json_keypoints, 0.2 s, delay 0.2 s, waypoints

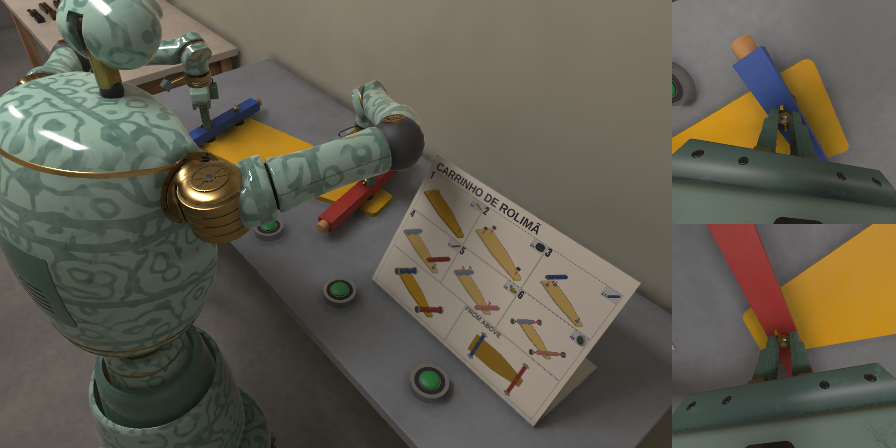R 571 -195 870, 0 0 -100, 13 99 0, 16. L 500 305 869, 0 -1 -100, 66 75 0, 15. Base. Camera -288 -768 1648, 59 46 -67, 62 -79 1
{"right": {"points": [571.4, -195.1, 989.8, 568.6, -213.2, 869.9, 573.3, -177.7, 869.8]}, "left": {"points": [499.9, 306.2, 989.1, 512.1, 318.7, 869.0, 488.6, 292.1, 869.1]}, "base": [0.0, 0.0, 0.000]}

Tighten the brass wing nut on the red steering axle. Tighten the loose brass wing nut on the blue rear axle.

{"right": {"points": [571.3, -194.3, 990.2, 562.1, -199.7, 870.3, 578.9, -189.0, 870.1]}, "left": {"points": [500.0, 306.5, 989.4, 510.0, 305.5, 869.4, 490.0, 306.1, 869.4]}, "base": [0.0, 0.1, 0.000]}
